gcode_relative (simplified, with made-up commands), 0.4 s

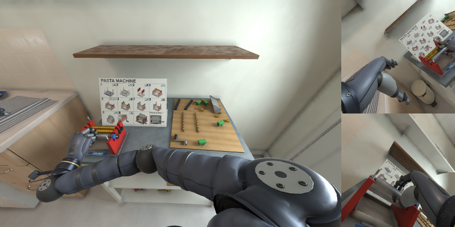R 622 64 112, 66 -53 -52, 43 -30 85, 17, tips 15 30 124, 24 62 126, 6 62 125, -10 43 56, -22 41 51. L 693 321 254, 24 -29 -93, -59 72 -38, 96, tips 15 12 123, 21 -106 124, 4 -106 125, -13 -107 122, -28 -104 102. Base. Head -33 39. Camera 122 -47 538, 65 -43 -63, -55 -84 0

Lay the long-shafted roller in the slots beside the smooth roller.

T1 G91 G1 X-0.3 Y0.0 Z-10.1 A0.0 B0.0 C0.0 S2.8
